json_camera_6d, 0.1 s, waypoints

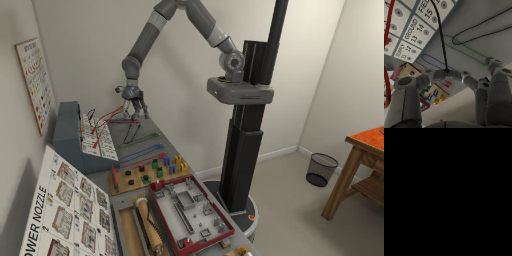R -324 -55 1091, -9 96 28, 37 -23 90, 4, tips 0 -17 159, 30 94 177, 0 10 161, -30 93 177. Base. Camera 609, 6 -90 -43
{"arm": {"position": [-0.324, -0.055, 1.091], "rotation": [-0.923, -0.186, 0.336, 0.373, -0.228, 0.899], "gripper": 0.004, "thumb": [0.000, -0.017, 0.159], "index": [0.030, 0.094, 0.177], "middle": [0.000, 0.010, 0.161], "ring": [-0.030, 0.093, 0.177]}, "base": [0.000, 0.000, 0.000]}

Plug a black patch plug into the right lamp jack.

{"arm": {"position": [-0.338, -0.077, 1.062], "rotation": [-0.843, -0.448, 0.299, 0.377, -0.096, 0.921], "gripper": 0.000, "thumb": [0.000, -0.006, 0.153], "index": [0.030, 0.094, 0.177], "middle": [0.000, -0.004, 0.153], "ring": [-0.030, 0.094, 0.177]}, "base": [0.000, 0.000, 0.000]}
